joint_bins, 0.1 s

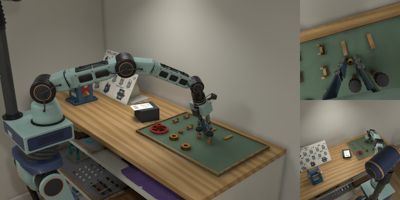R joints 32 71 8 45 3 47 -33, 724 -324 39, 34 0 -94, 2 -100 0, 25. Torso joints 419. Base. Camera -521 -1400 830, 59 72 -36, 77 -63 -1

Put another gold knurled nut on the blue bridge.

128 125 128 126 128 133 129 28 128 128 128 128
